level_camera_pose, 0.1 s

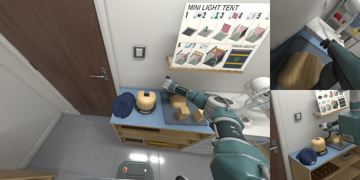R 383 632 479, 22 97 5, 97 -22 -2, 96, tips 15 -36 106, 21 130 107, 4 130 109, -13 131 105, -30 124 85. Base. Camera 708, 0 75 66, 100 0 0
R596658370522597505597478498096t500500500i500500500m500500500r500500500l500500500 B500500500

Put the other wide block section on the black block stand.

R596662370521598506598479498096i500500501m500500501l500500499
